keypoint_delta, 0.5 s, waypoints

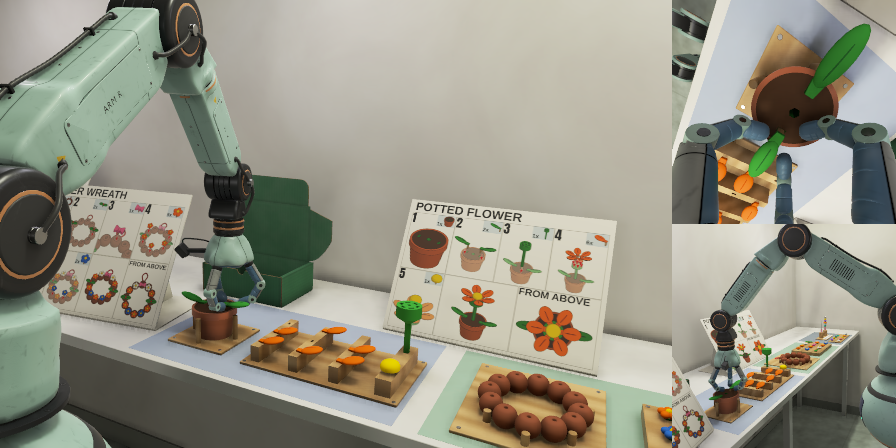R -203 394 1016, -1 100 -2, 40 2 92, 36, tips 0 -26 133, 23 13 132, -22 13 132. Base. Camera 457, 1 21 98, 100 -3 0

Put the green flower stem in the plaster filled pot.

R501487510499500495502501503t500500499i501501500m500500500 B500500500
